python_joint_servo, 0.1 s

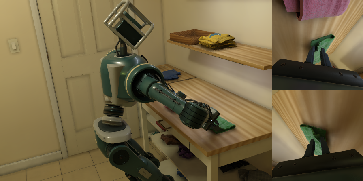R joints 49 79 -83 132 25 -34 -19, 410 -232 820, 63 35 -70, -73 -3 -68, 20. L joints 47 31 -85 127 8 -77 -3, 395 -2 823, 65 -35 -67, 72 1 69, 20. Torso joints 346. Base. Camera -376 -1358 1524, 30 89 -33, 93 -35 -9
right.servo_j([0.864, 1.380, -1.453, 2.296, 0.430, -0.600, -0.329])
right.gripper.move(0.020)
left.servo_j([0.829, 0.533, -1.477, 2.221, 0.133, -1.338, -0.057])
left.gripper.move(0.020)
torso.move(0.346)
base.move(0.000, 0.000, 0.000)

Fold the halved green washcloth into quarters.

right.servo_j([0.914, 1.370, -1.461, 2.302, 0.579, -0.671, -0.414])
right.gripper.move(0.023)
left.servo_j([0.844, 0.512, -1.452, 2.214, 0.235, -1.388, -0.063])
left.gripper.move(0.023)
torso.move(0.347)
